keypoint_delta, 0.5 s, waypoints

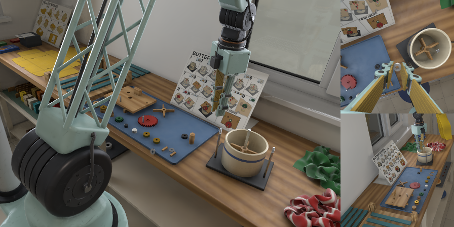R 216 509 875, -1 100 2, 36 2 -93, 22. Base. Camera 716, 3 53 85, 100 -7 0

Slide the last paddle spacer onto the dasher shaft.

R605450419510502475496500517
